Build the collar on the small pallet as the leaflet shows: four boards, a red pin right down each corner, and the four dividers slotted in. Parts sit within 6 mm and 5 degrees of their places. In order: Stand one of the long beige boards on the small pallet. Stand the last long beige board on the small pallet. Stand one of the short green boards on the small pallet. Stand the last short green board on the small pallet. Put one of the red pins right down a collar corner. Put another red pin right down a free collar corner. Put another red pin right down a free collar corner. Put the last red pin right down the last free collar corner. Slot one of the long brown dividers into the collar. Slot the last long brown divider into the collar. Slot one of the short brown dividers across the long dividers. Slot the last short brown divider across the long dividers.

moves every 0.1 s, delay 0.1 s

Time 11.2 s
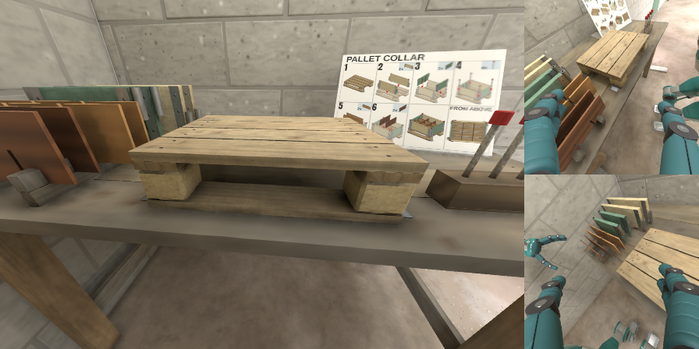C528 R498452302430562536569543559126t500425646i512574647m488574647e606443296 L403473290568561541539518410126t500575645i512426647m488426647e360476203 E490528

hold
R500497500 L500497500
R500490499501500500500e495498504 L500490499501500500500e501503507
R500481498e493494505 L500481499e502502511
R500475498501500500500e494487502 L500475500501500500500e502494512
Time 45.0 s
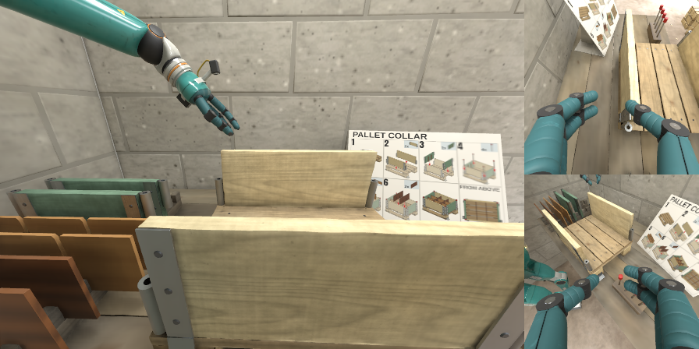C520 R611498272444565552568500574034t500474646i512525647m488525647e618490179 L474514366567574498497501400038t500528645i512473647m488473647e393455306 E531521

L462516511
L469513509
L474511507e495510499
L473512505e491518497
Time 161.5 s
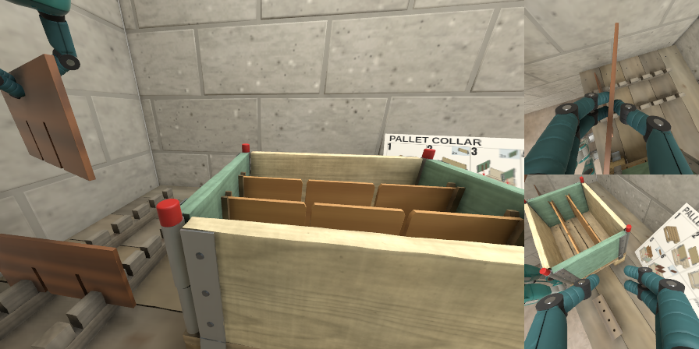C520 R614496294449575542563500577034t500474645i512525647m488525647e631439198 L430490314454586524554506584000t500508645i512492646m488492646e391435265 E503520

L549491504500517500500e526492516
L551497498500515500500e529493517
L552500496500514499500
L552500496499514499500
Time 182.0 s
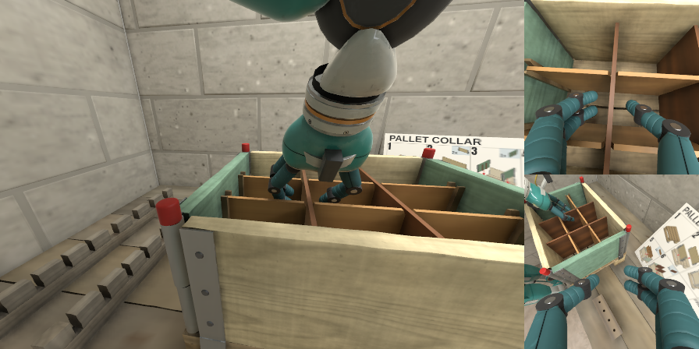C520 R614496294449575542563500577034t500474645i512525647m488525647e630439197 L518533312504584553599504487039t500529645i512472646m488472646e447455290 E503520

L500489500
L500478501
L500468500
L498460500
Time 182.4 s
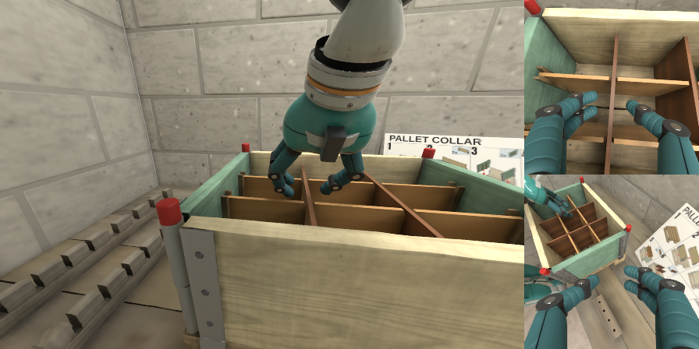C520 R614496294449575542563500577034t500474645i512525647m488525647e630439197 L518524312504584553599504487039t500529645i512472646m488472646e446450289 E503520

L494454500501500500500
L485455500e480471490
L473461499502500499500
L462469498503500498500
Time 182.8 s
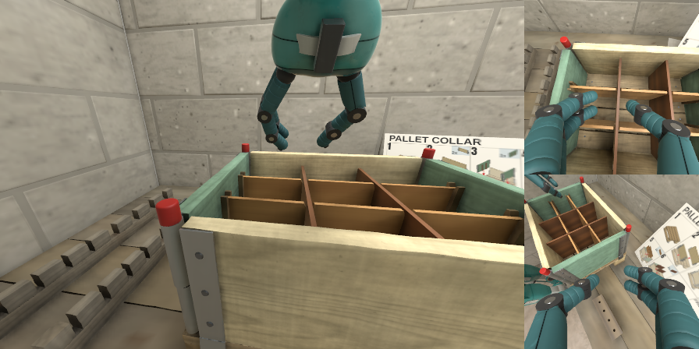C520 R614496294449575542563500577034t500474645i512525647m488525647e630439197 L511505312505583555599503486039t500529645i512472646m488472646e436438285 E503520

L455479498504501498500
L452482499504501498500
L452484498503501499500
L457486498503501499500e453494478
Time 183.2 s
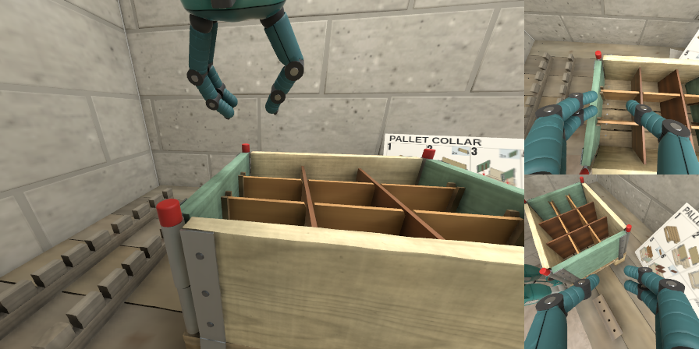C520 R614496294449575542563500578034t500474645i512525647m488525647e631439197 L491496311508580560599501485039t500529645i512472646m488472646e413435278 E503520

L464489499503500499500
L473491499502500499500
L482494499
L491497500501500500500
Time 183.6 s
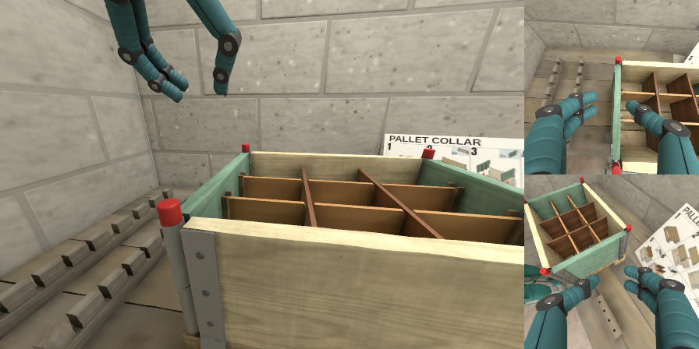C520 R614496294449575542563500577034t500474645i512525647m488525647e631439198 L478492311510578562599500484039t500529645i512472646m488472646e399434271 E503520

L496499501
L498499500500500500500
hold
L500500500
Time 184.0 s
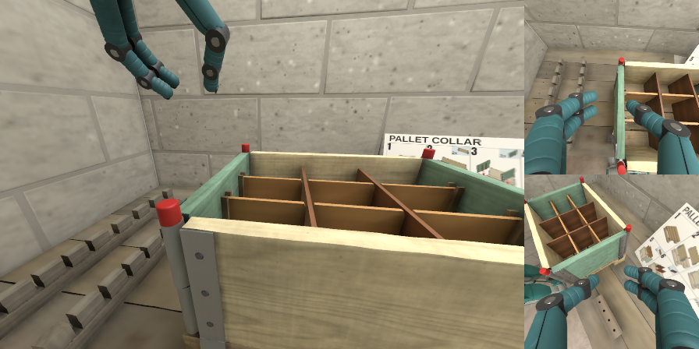C520 R614496294449575542563500577034t500474645i512525647m488525647e630439197 L477492311510577563599500484039t500529645i512472646m488472646e398434270 E503520

hold
hold
hold
hold
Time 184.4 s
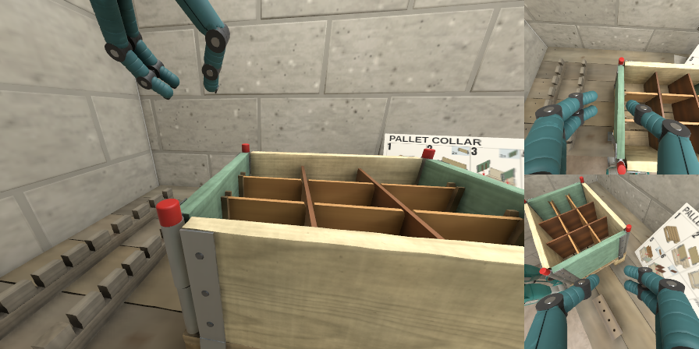C520 R614496294449575542563500577034t500474645i512525647m488525647e630439197 L477492311510577563599500484039t500529645i512472646m488472646e398434270 E503520

hold
hold
hold
hold
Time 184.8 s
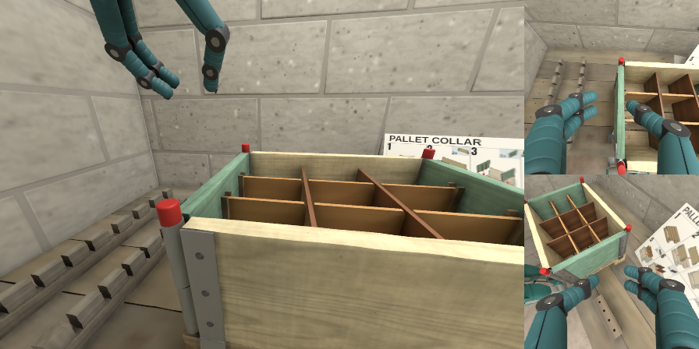C520 R614496294449575542563500577034t500474645i512525647m488525647e631439197 L477492311510577563599500484039t500529645i512472646m488472646e398434270 E503520

done
